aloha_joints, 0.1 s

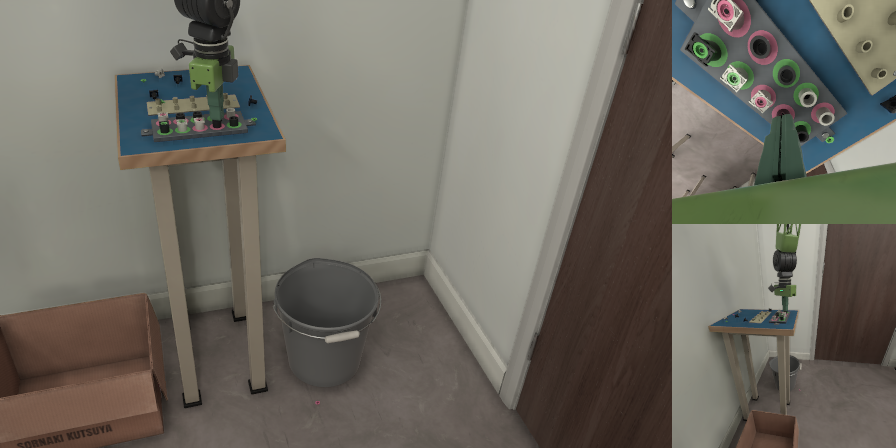R joints 8 61 101 0 18 -113, 867 -111 822, 0 0 -100, 97 26 0, 0. Torso joints 816. Camera -45 -848 1401, 73 37 -58, 47 -88 4
[0.136, 1.072, 1.755, -0.001, 0.311, -1.971, 0.00, 0.816]

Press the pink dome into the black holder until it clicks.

[0.136, 1.075, 1.756, -0.004, 0.307, -1.968, 0.00, 0.815]
